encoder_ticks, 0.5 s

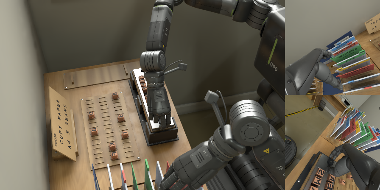R joints 101 44 -115 102 -66 37 142, 450 -105 95, 1 0 -100, 17 99 0, 30, tips 15 24 125, 24 69 126, 6 69 125, -10 40 64, -22 39 59. L joints 79 37 -40 97 52 -105 37, 551 230 325, -1 0 -100, -100 0 1, 96, tips 15 12 123, 21 -106 124, 4 -106 125, -13 -107 122, -28 -104 102. Torso joints 278. Base. Camera 777 508 1015, -25 -61 -75, -93 37 1
3193,2548,740,3212,1300,2470,3665,30,15,24,125,24,69,126,6,69,125,-10,40,64,-22,39,59,2947,2470,1595,3154,2644,851,2471,96,15,12,123,21,-106,124,4,-106,125,-13,-107,122,-28,-104,102,278,0,0,2048

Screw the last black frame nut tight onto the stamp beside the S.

3061,2378,929,2909,1437,2992,2969,30,15,24,125,24,69,126,6,69,125,-10,40,66,-21,39,60,2946,2470,1595,3154,2644,851,2471,96,15,12,123,21,-106,124,4,-106,125,-13,-107,122,-28,-104,102,278,0,0,2048
